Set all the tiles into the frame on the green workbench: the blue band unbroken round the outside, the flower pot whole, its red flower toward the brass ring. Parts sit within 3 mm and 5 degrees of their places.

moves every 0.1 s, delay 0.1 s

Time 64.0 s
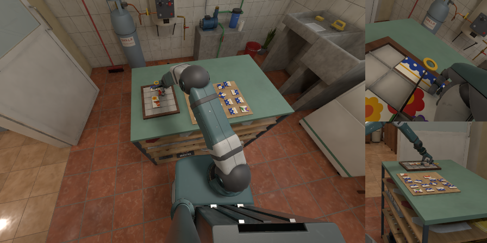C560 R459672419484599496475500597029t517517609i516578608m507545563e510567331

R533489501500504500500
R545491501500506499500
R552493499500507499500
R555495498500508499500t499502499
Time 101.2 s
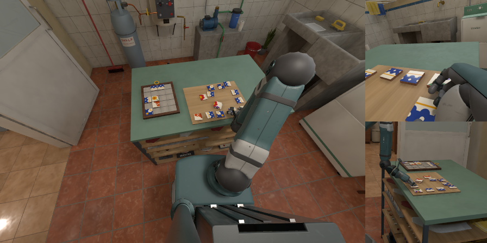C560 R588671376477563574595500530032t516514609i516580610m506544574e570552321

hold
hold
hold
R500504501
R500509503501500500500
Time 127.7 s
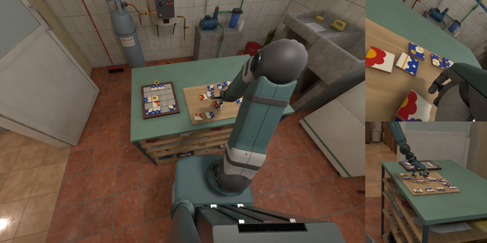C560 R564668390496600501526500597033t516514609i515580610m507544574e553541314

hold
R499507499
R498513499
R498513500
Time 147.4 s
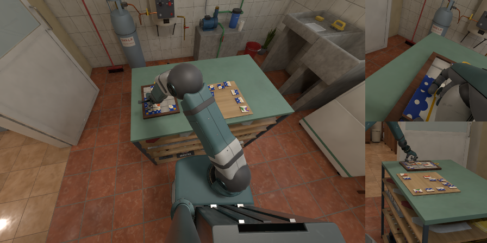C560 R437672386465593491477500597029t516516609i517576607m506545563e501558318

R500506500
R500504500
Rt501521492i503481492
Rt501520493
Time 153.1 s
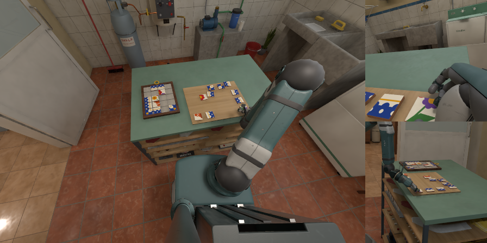C560 R609673381487561578599500517032t515514608i515580610m506544574e580557321

hold
R499503500
R499503500500500501500
R499503500t500503500i500497500
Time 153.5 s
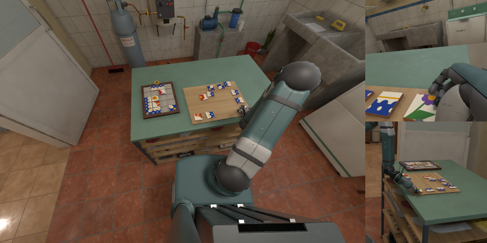C560 R609674381487561579599499517032t515514608i515580610m506544574e580558321

Rt501510499i501490498m500500498
Rt502518496i503482494m500500497
Rt502522494i504479492m500500497
R499502501498499501500m501500497
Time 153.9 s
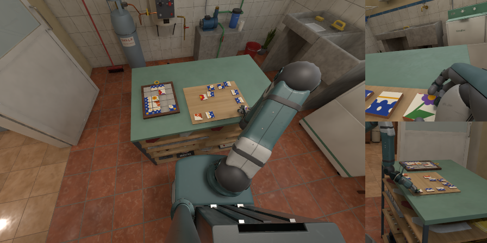C560 R609674381487561578599499517029t516517609i516577609m506544572e580558321

R499502501494498500500t501522493m501500497
R499502502490495499500t501523492m501500497
R499501502486493498500m500500497
R499501502484492497500i502479491m500500497
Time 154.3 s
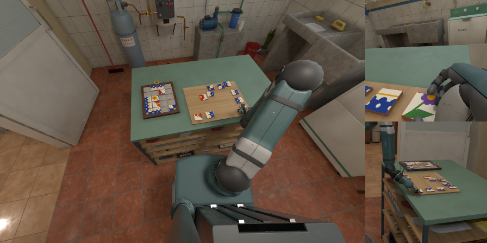C560 R609675381485569571598500521028t518517609i517577610m507544569e579554319

R499501502484491496500
R499501502485490495500m500500497
R499502502486489495500
R499502502486488495500m500500497
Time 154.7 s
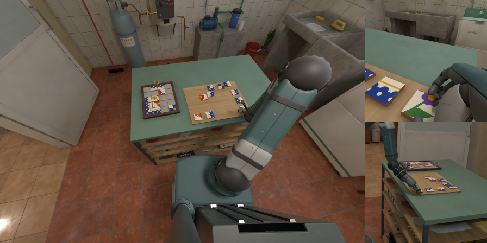C560 R609675381482582555595499532029t518517609i516576609m507544566e577551316

R499502501486488495500
R499502501487487494500
R498502502488486494500
R498502502489486493500
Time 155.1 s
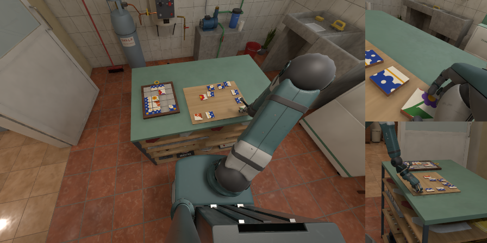C560 R609675381481592533587500550029t519517609i516576609m507544563e575548314

R498502501490486493500t498523491i504479492m500501500
R498503501491487494500
R499503501493489495500
R499502501495493496500t497521493i503481493
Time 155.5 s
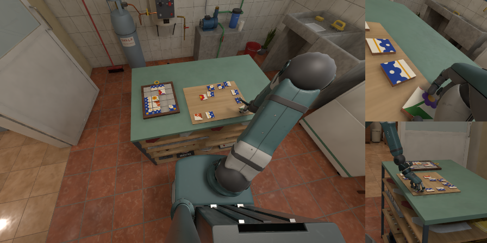C560 R609675381486597518576500565029t518517609i517576609m506545563e574548314

R499501500497496498500t497519494i502482494
R499500500t498510498i501491498
R499498500t501500500i500499500
R499497500i500499499
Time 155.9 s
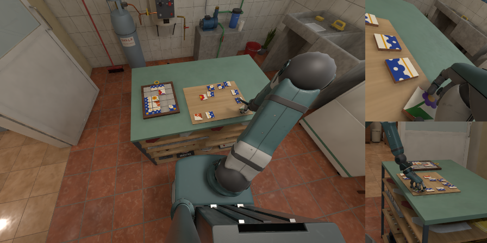C560 R609675380487598514573500569029t516517609i517577610m506545563e574547314

Rt502501499
R500500500t501501499
R500503500
R500504500
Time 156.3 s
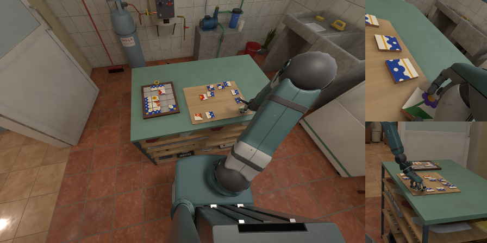C560 R609675380487598513573500569030t518516608i516577609m507545563e574547314

hold
Ri501499500
Rt498503500i501495498m500498511
Rt498512498i501487495m500498509
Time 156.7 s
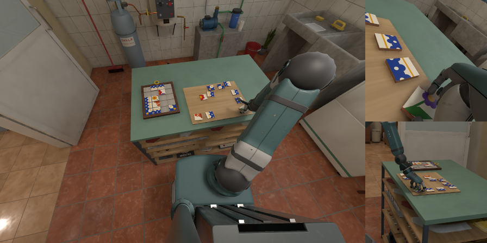C560 R609675380487598514573500569029t518516608i517576608m507544565e574548314

Rt500521495i503480491m500499504
Rt501524493i504477490m500500497
Rt501524493
Rm500500497
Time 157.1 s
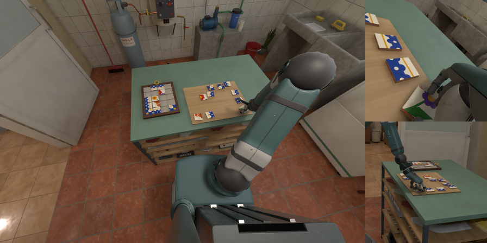C560 R609675380487598513573500569029t518516609i518576608m507543568e574548314

Rm500500497
Rm500500497
hold
Ri502478490m500501498
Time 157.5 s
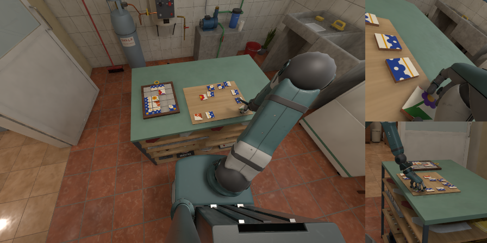C560 R609675380487598513573500569029t518516609i518576608m507543565e574548314

hold
hold
R500500500
hold
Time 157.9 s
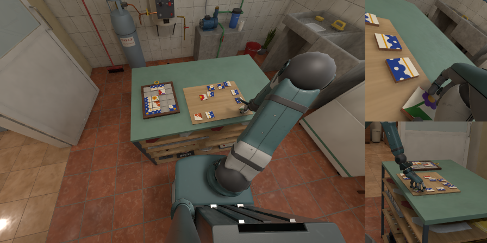C560 R609675380487598513573500569029t518516609i516576608m507544564e574548314

R500499500
hold
R500498500
R500496501
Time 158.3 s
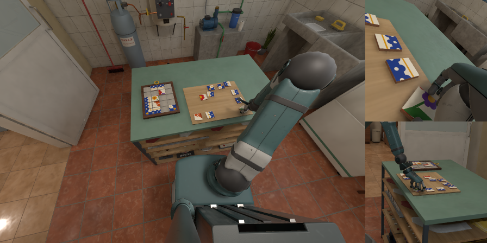C560 R609675380487598513573500569029t518515610i516575608m507544564e573547313

R498491502
R494488506500498500500
R483489514500495500500
R471491524500492500500
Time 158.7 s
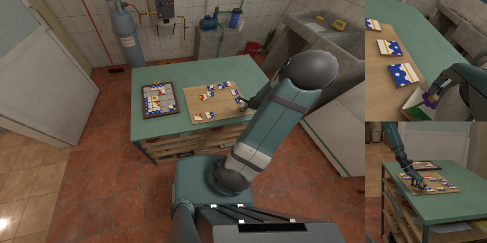C560 R606671383487598513570500571029t518515610i516575608m507544564e571545312

R461494530500490500500
R456496531500489500500
R453497531501489501500
R451497530501489501500
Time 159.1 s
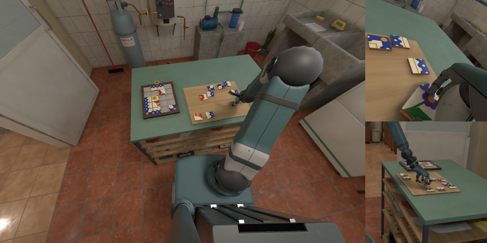C560 R589669395485598511559500581029t518515610i516575608m507544564e564546317

R449497527500489501500
R448498525500489500500t501525491i504479491m500501499
R447499523501489500500
R446499521501489500500
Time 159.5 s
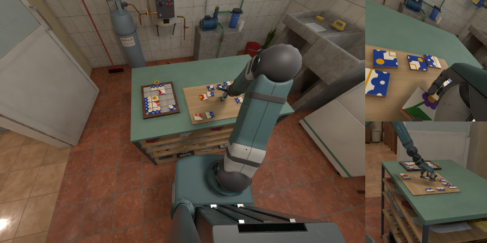C560 R571668404483598509547500588029t518516609i516575608m507545563e558547320

R445499518500489501500
R445499516500490501500
R444499514500490501500
R443499512500489500500
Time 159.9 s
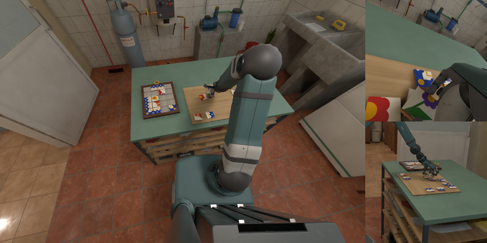C560 R546668412481598506531500595029t518516610i517576608m507545563e547549324

R443500510501489500500
R443500507501490501500
R443500505500490501500
R443500503500490500500
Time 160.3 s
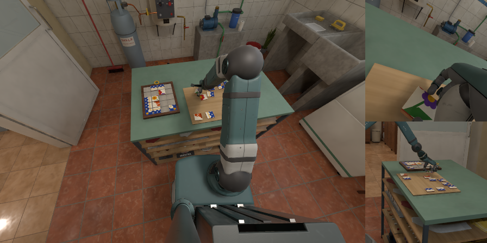C560 R523668415481598503517500599029t518516610i517576608m507545563e537551326

R443500501500490500500
R442500498500490501500
R443501496500490501500
R443502494500490500500
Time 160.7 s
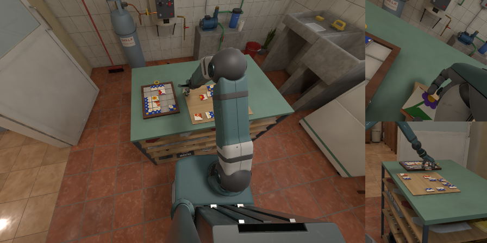C560 R500668414480598500502500600029t518516610i517576608m507545563e528553326

R443501492500490500500
R444501489500490501500
R446502488501491501500
R449502487500491501500
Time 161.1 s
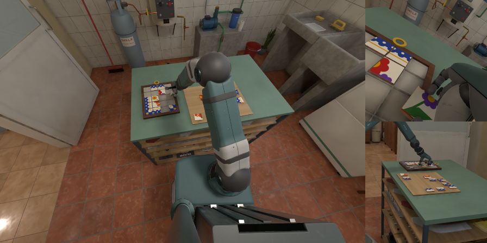C560 R478669410480598498488500599029t518516610i517576608m507545563e519555326

R456502488500492500500
R465503489500494500500
R477503492500496501500
R486503494
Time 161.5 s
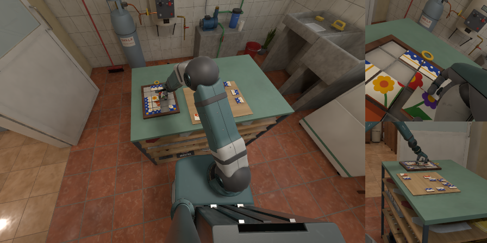C560 R464670406480598496479500598029t518516610i517576608m507545563e513557325

R493501497500499500500
hold
hold
hold
R500503502501495497500
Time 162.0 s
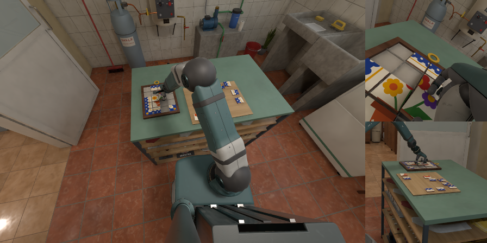C560 R462670405480598495478500597029t518516610i517576608m507545563e511558325

R500506503502491494500
R500506503502493495500
R501504501t502525490i503479492
R501503500
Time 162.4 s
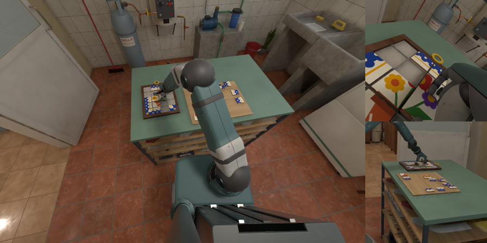C560 R462672406487599496470500595029t518516609i517576608m507545563e511560326

R500504500
R500504500t501523491i503477490
R500503500
hold
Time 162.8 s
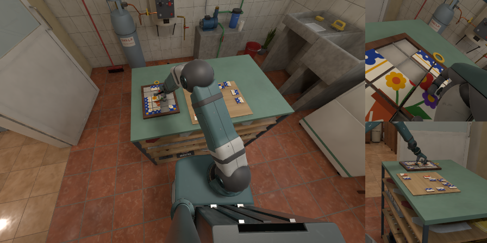C560 R462674406487599497470499595029t519517609i516576609m507545563e511560326

hold
hold
Rt501518494i503482494
Rt500506498i501494498
Rt500500499i500499499
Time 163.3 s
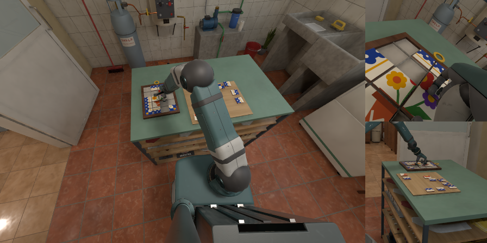C560 R462674406487599496470500595029t519517609i516576609m507545563e510561326

R500499501
R501496501t500501500
R505492503500500499500
R511488506
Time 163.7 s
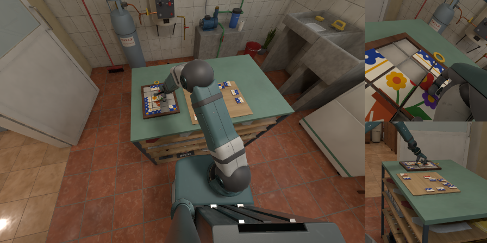C560 R462673406487599496470500595030t519516608i516576608m507545563e511560326

R522488512501501498500
R534490518502502497500t500502500
R543494522503502496500t499504499
R548496524503502495500
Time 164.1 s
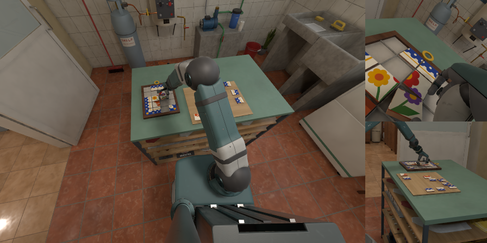C560 R472668412490600498471499596031t519514609i516576608m507545563e517558327

R551497522503502495500t499502499i500502502m500499502
R553496520503502495500t498498500i499503502m500498506
R554497518503502495500m500498507
R554498517502502494500t498497501i500502500m500499507
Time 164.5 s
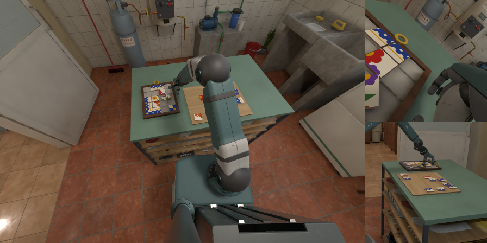C560 R490667420497600502473497596028t518517608i516577610m507544565e523557329

R554499514502502494500m500500506
R555499512502502494500
R556499510502502494500t499499500i500501500
R556499509502502494500
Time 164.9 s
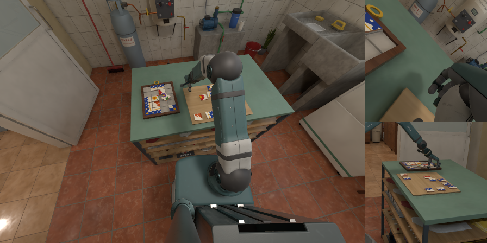C560 R515667426506600506476496597031t516515609i516579610m507543574e534557331

R555500507502503494500
R556501505501503494500
R556501503501502494500
R556500501501502494500
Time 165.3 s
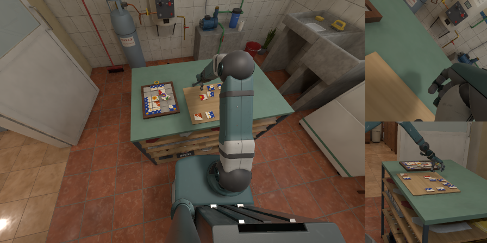C560 R538667429514599507479496598032t515514609i516580610m507543574e543557332

R555501499501502494500
R556501497500502494500
R556502495500502494500
R556502493500503494500
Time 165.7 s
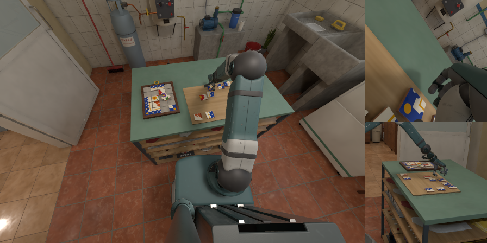C560 R561667429523597508482497598032t515514609i516580610m507543574e551558332

R555502491500503494500
R554503490500502494500
R553504488500502494500
R550505487499502494500
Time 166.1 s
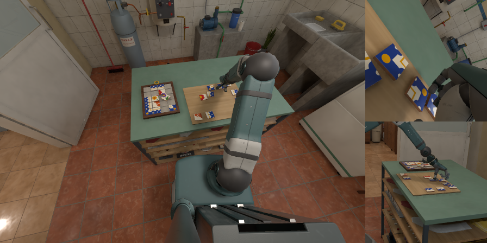C560 R583668425531595507485498599032t515514609i516580610m507543574e560558330

R543505488499502495500
R534505490499501496500
R523505492500501497500
R514504495
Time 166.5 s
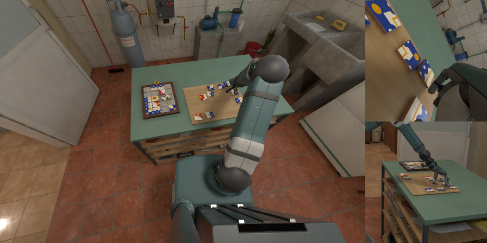C560 R599670421537593505488500599032t515514609i516580610m507543574e566560330

hold
hold
hold
R501505499
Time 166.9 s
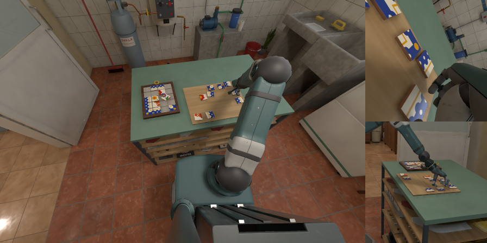C560 R601671420538592505488500599032t515514609i516580610m507543574e566560330

R501510500
R500511500
R500508500
R500505499
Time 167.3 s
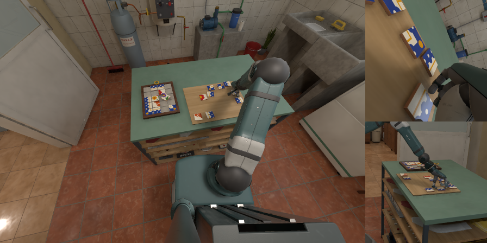C560 R602675420538592505488500599032t515514609i516580610m507543574e567562331

R500503500500500500500
R500501500500503503500
R501500500499506506500
R501500500499509508500
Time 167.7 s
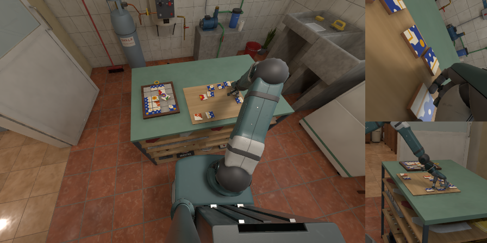C560 R602675420535594503492500600032t515514609i516580610m507543574e567563331

R501500500500511510500
R501500500501513511500
R501500500501513511500
R501500500501514511500
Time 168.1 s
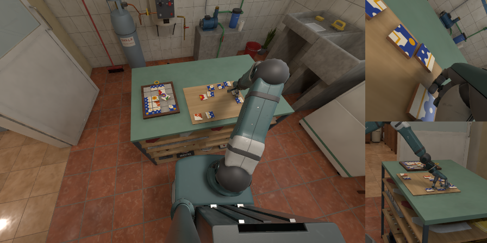C560 R601676420521598498510500599032t515514609i516580610m507543574e568563332

R502500500501514510500
R502500500502514510500
R501500500503514509500
R501500500503514509500
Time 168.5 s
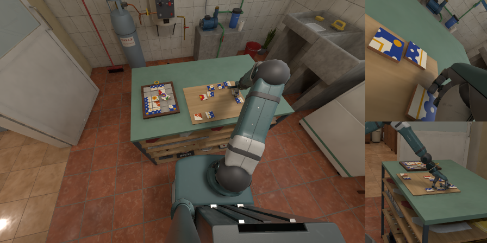C560 R601676420506600498530500595033t515514609i516580610m507543574e569564332

R501500500504514509500t500503500i500497500
R501500500504514509500t501509499i501491498m500500498
R501500499505514509500t501515497i502485496m500500497
R501500499505514509500t501517496i502484495m500500497
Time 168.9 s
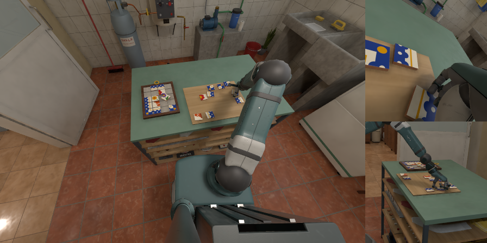C560 R601676420492600504549500587029t516516609i516578609m507543572e570564331

R501500499505513508500t501516496m500500497
R501501499506513508500t501515496m500500497
R501501499506512508500i502485495m500500497
R501501499505511507500m500500497
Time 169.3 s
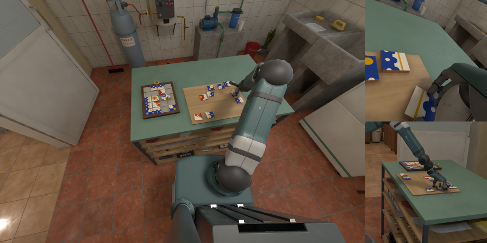C560 R601675420483597515564500577028t516517608i516578609m507543568e570563331

R501501499504508505500t500511498i502489497
R500501499501501501500t500504499i501496499m500500501
R500500500498495497500t500499500i500500501
R499499501495491494500
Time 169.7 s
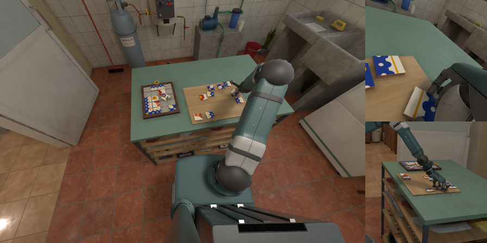C560 R601675420481597518567500574028t517517608i516578610m507543568e570563330

R499498501495490494500t499500500
R499497501495490494500
R499497501496492495500
R499498500498495497500i500500499
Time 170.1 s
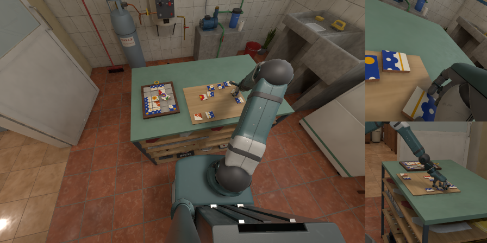C560 R601674420487599509556500583029t516517608i516578610m507543568e570563330

Rt500499500m500500502
R500502500t500498500i500501499m500500504
R500504501m500500504
Ri500501500m500500503
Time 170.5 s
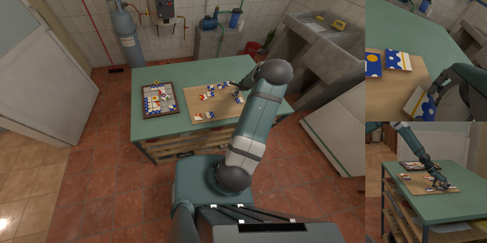C560 R601675420488599508555500584030t516515608i516579609m507543572e570563331

R500502500t500499500i500501500m500500502
Rt501504498i501496498
hold
Rt500503499i500501500
Ri500498500
